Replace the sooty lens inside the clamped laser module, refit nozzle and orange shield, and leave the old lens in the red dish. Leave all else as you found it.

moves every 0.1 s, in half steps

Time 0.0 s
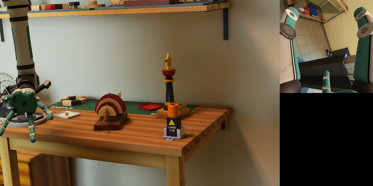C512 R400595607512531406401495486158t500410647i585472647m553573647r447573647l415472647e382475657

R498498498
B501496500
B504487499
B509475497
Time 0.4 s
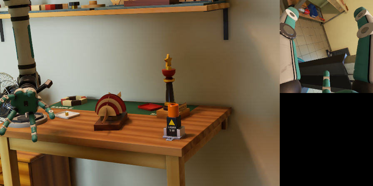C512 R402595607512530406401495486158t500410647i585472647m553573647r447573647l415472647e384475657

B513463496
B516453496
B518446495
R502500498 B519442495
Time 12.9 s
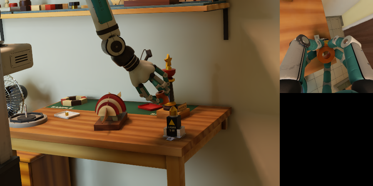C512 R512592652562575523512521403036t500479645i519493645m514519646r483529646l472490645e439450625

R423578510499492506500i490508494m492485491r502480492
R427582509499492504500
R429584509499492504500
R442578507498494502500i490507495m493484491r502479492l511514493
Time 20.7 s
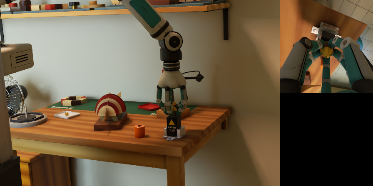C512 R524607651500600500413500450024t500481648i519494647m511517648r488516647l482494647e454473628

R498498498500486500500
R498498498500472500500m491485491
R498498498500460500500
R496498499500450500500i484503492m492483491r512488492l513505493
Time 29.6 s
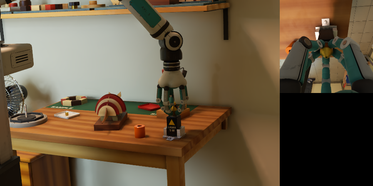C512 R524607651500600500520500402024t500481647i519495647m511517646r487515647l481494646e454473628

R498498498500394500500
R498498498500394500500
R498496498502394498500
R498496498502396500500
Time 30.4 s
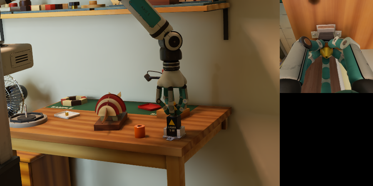C512 R524607651500600500597500523024t500481647i519495647m511517646r487515647l482493646e454473627

R500498500500394500500
R498498500500394498500m490484490l515507491
R498498500500394498500
R498498500500394500500
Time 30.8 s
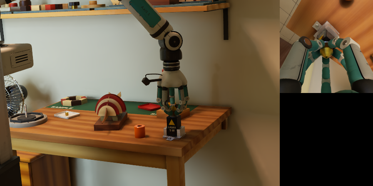C512 R524607651500600500551500586023t500481647i519494647m512516646r487515647l481494646e454473627

R498496500500394500500
R498496500500394500500
R498498500500394498500
R498498500502396498500
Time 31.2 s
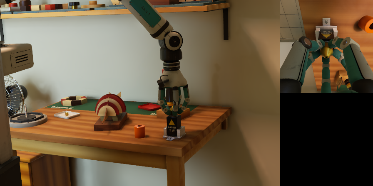C512 R524607651500600500474500597023t500481647i519494647m512516646r487515647l481494646e454473628

R498498500502396500500
R498498500500394500500
R498498500500394498500
R498498500500394498500t500514492m489485490l514506492
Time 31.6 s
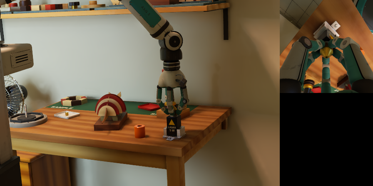C512 R524607651500600500413500549023t500481647i519494647m512516646r487515647l481494646e454473627

R498498500500394500500
R498498500500396500500
R498498498500426500500
R496498499500468500500
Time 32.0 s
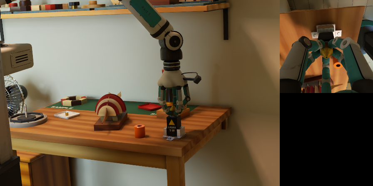C512 R524607651500600500400500491023t500481646i519495647m512516646r487516647l481494646e454473628

Rt500512494i485504492m491487492r511487492l511505495
Rt500511495i486503493m491488493r510489493l509505496
Rl510505495
R498498500502502500500t500505498i494502497m496495497r505495497l505502498
R498498500502506500500t500500499i500501500m500500499r500499500l500500499
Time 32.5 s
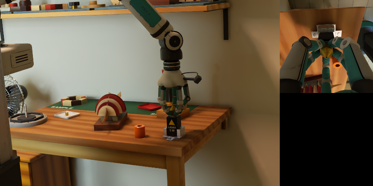C512 R524606651500600501401500489025t500481647i519494647m512517647r487516647l481494647e454473627

R498498498500508500500i501500500m500501500r499500500
R498498498500512500500t500499500r499500500l499500500
R498498498500520500500m500501500r500501500l499500500
R496498499500532500500t500498500i501500500m501501500r499501500l498499500
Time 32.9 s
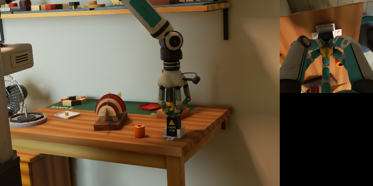C512 R524607651500600500400500502028t500479647i521494647m513518647r486518648l479493646e454473627

R496498499500550500500t500495499i506498499m503504499r497505498l495498499
R498498500500568500500t500494499i506498499r497504499l495498500
R500498500500584500500t500496500i504498499m502502500r498503499l497499500
R498498498500596500500i501499500r500501500
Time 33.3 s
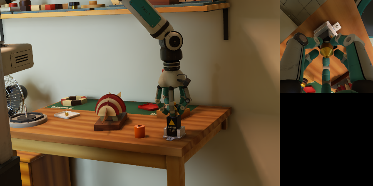C512 R524607651500600500416499554038t500473646i526492646m516521646r484521646l475492646e454473627

R498496498500602500500
R498496498500604500500
R498498498500604500500t500501500
R498498498500604500500
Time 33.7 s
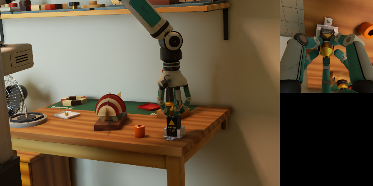C512 R524607651500600500479500598037t500473647i525491647m516521647r484521646l475492646e454473627

R498498498500604500500
R498498498500602500500
R498498498500602500500
R498496500500604500500
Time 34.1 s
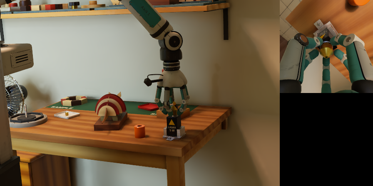C512 R524607651500600500554500584037t500474646i525491647m516521647r484521646l475492646e454473627

R498496500500604500500
R498498498500604500500
R498498498502604500500
R498498498502604500500
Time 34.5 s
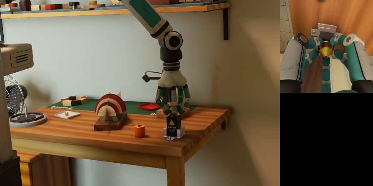C512 R524607651500600500598500522037t500474646i525491647m516521647r484521646l475492646e454473628

R498498498500604500500
R498498498500604500500
R498496498500602500500
R498496498500602500500
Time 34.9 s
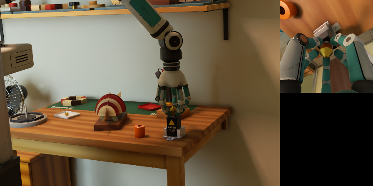C512 R524606651500600500585500447037t500474646i525491647m516521647r484521646l475492646e454473628

R498498498502604500500
R496498499502604500500
R498498498500604500500
R498498500500604500500
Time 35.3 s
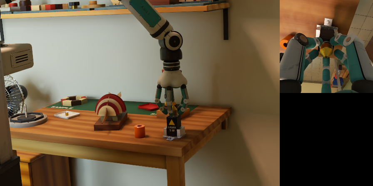C512 R524607651500600500522500402037t500474646i525491647m516521647r484521646l475492646e454473627

R498498500500604500500
R498496498500604500500
R498496498500604500500
R498498498500602500500
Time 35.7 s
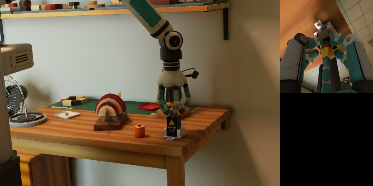C512 R524606651500600500446500416037t500474646i525491647m516521647r484521646l475492646e454473628

R498498498500602500500
R496498499500584500500
R496498499500544500500
hold
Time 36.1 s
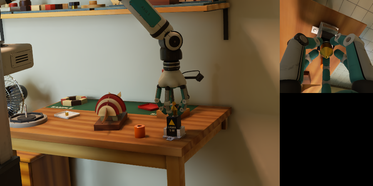C512 R524607651500600500413500450037t500474646i525491647m516521647r484521646l475492646e454473627

hold
R498496498500496500500t500501500i499501500m499499500r501500500
R498496498500492500500t500505500i496502500m497496500r503497500l503501500
R498498498502488500500
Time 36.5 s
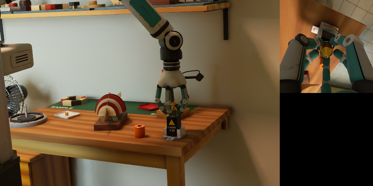C512 R524606651500600500415500447032t500477647i524493647m514519647r486520646l476492646e454473628

R498498498502484500500t500505500i495501500m497496500r503496500l504501500
R498498498500470500500t500505500i495501500m497496500r503496500l504501500
R498498498500450498500t500499500i495501500m497496500r503496500
R498498498500426498500t500499500i495502500m500500499r500499500l504501501
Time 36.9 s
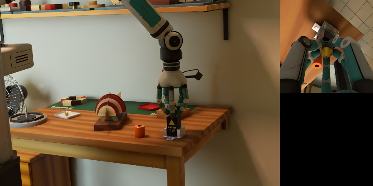C512 R524606650500600500435500424027t500478647i520493647m512517648r487517647l479493647e454473627

R498498498500406500500t500504498i497501498m498496498r502497498l502501499
R498498500500396500500t500510496i490503494m494491494r507492494l509504495
R498498498500394500500t500514494i483505490m490485491r511486491l515506491
R498498498500394500500t500514493i481505489m488483489r512484489l517506490
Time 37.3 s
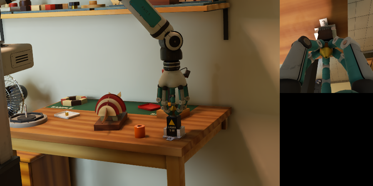C512 R524607651500600500507500400024t500480647i519494646m511516646r487516646l481493646e454473627

R498496498500394500500r512485490
R496496499500394500500i483505490
R496496499500396500500l516506491
R498496498502396500500
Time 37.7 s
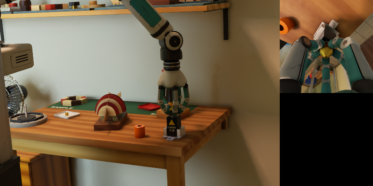C512 R524607651500600500569500428024t500481646i519495646m511516646r487516646l481493646e454473628

R498496498502394500500
R498496498500394498500
R498496498500394498500
R498496498500394500500
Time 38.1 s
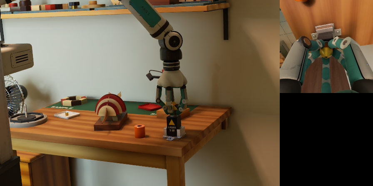C512 R524607651500600500600500509024t500481646i518495646m511516646r487516646l481493646e454473627

R498496498500394500500
R498496498500394498500
R498496498500394498500
R498496498500394500500
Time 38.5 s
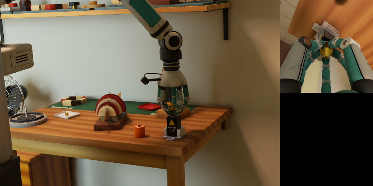C512 R524607651500600500563500578024t500481646i518495646m511516646r487516646l481493646e454473627

R498496498500394500500
R498496498500396500500
R498496498500396500500
R498496498500394498500
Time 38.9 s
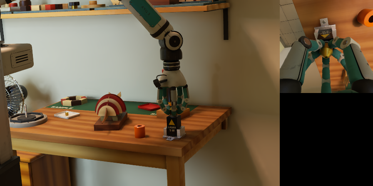C512 R524607651499600500499500600024t500481646i518495646m511516646r487516646l481493646e454473627

R498496498500394498500t500514493i483505491r513486490l515506492
R498496500500394500500
R498496500500394500500
R498496498502394500500
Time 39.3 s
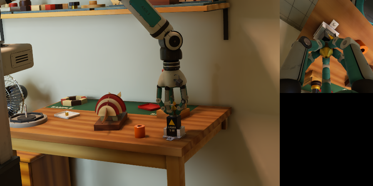C512 R524606650500600500421500561023t500481647i519495647m511516646r488516646l481493646e454473627

R498496498502394500500
R498496500500394500500
R498496500500402498500
R498496498500438498500
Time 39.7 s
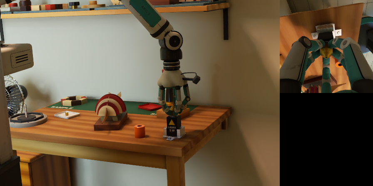C512 R524606650500600500400500492024t500481647i519495647m511516646r488516646l481493646e454473627

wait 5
R496496499
hold
Rt500514492m488483488
hold
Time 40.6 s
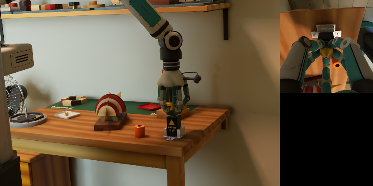C512 R524606650500600500401500488023t500481646i519495647m511516646r488516646l481493646e454473627

hold
R496496499500502500500t500507497i492503496m494491495r507492496l507503497
R496496499500506500500t500500501i499500500m500500501r500499500l501500500
R496496499500510500500t500499500i501500500m500501500r500501500l499500500
R496498499500514500500r500501499
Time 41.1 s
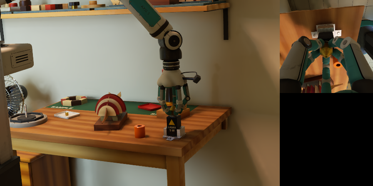C512 R524606651500600500400500493026t500479648i520494647m512517647r487517647l480493647e454472627

R498498498500524500500t500500499i500500499m500501499r500501499l500500499
R498498498502536500500t500500499i501500499r499501499l499500499
R498498498502554500500t500496499i505499499m503504499r497503500l496498499
R498496498500572500500t500494499i506498499m503504500r497504500l494498500
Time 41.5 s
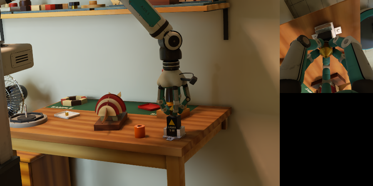C512 R524606650500600501402500520029t500477647i522493646m513518646r486518646l478493646e454472627

R498496498500588502500i504499500l496499500
R498498500500598500500t500498500
R498498498500602500500l500500501
R498498498500604500500t500501500
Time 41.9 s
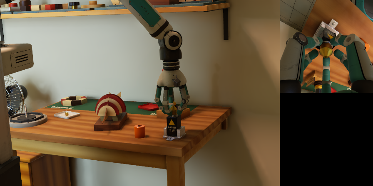C512 R524606651500600500432500573038t500472646i526492646m515521646r484521646l474492646e454473627

R498498498500604500500
R498498500500602500500
R498496500500602500500
R498496498500604500500
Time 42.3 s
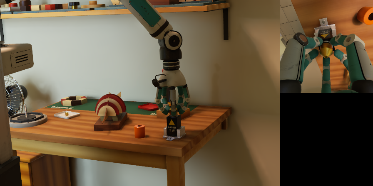C512 R524606651500600500503500600037t500473646i526492646m515522647r484522646l474491647e454473627

R498498498500604500500
R498498498502602500500
R498498498502580500500
R498496498500538500500
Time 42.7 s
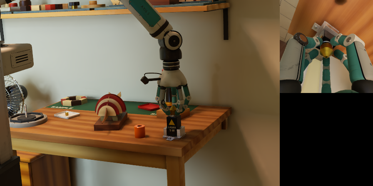C512 R524606651500600500575500566037t500473646i526492646m515522647r484522646l474491647e454472627

hold
R498498498500500500500
hold
Rt500502500i497500500m499497500r502498500l504502499
Rt500504500i496501500m498496500r503497500l506502499
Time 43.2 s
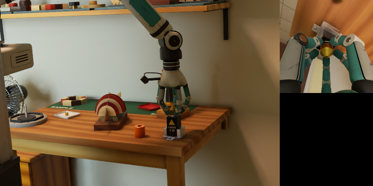C512 R524606650500600500577500563035t500474646i525492646m515521647r485521646l476492647e454473627

Ri496501500m497496500l505502500
Rt500504500i496501500m497496500r503496500l504501500
Rt500504500i496501500m497496500r502496500l504501500
Rt500504501i496501500m500500499r502496500l505502500
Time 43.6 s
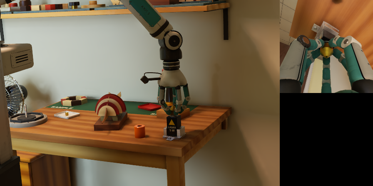C512 R524606650500600500577500563027t500479646i521493647m513517647r487517647l480493647e454473627

Rt500504500i498501500m500500499r499500500l501500500
Rt500503498i494502497m495493496r504495497l507502496
Rt500508495i487504493m490486493r509489493l513504492
Rt500511493i482506489m487482489r512484489l519506489
R496498501500486500500l518506490
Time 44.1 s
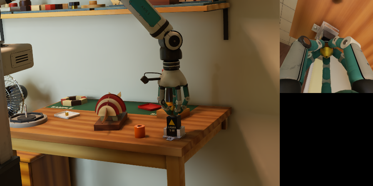C512 R524606650500600500577500563024t500480646i519494646m512516647r488516646l482494646e454473627

R496496499500458500500m488485490r511486490
R498496498500432500500i484505491m489485490l517507490
R498496498500412500500
R496494499500402500500
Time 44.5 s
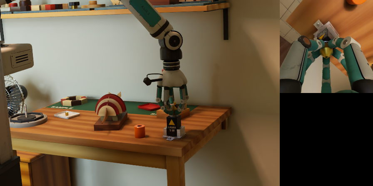C512 R524606651500600500540500592024t500481646i519494646m511516646r488516646l482493646e454473627

R496494499500398500500
R496494499500396500500
R496494499500398500500
R496494499500398500500
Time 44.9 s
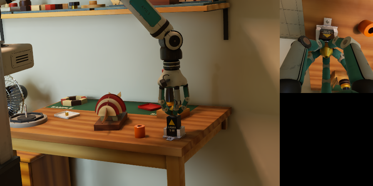C512 R524606651500600500465500594024t500480646i519494646m511516646r488516646l481493646e454473627

R496492499500398500500
R496492499500398498500
R496492499500396498500
R496492499500396500500
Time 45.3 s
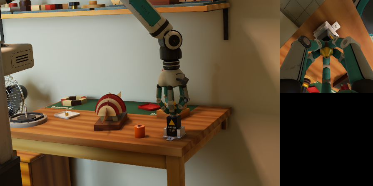C512 R524606651500600500409500542024t500480646i519493646m512516646r488516646l482493646e454472627

R498496498500398500500
R498498498500422500500
R498498500500462500500
Rl517508489
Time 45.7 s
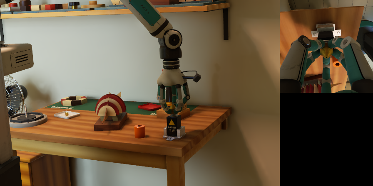C512 R524605651500600500401500488024t500480646i519493646m512516646r488516646l482494646e454472627

R498498498
hold
hold
R498488498
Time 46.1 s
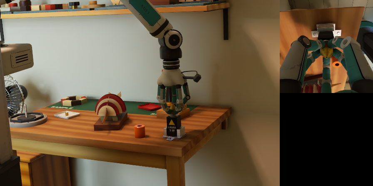C512 R524605651500600500401500488024t500481646i519493646m512516646r488516646l482494646e454472627

R498476498
R498470498
R498470502
R507480519500496500500
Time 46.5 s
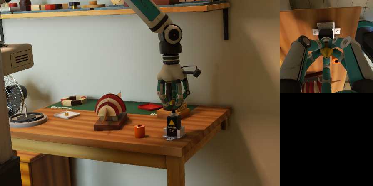C512 R524600651500600500401500488024t500481646i519493646m512516646r488516646l482494646e452469627

R517496542500494500500
R526520563500492500500
R532542574500490500500
R532556578502488500500
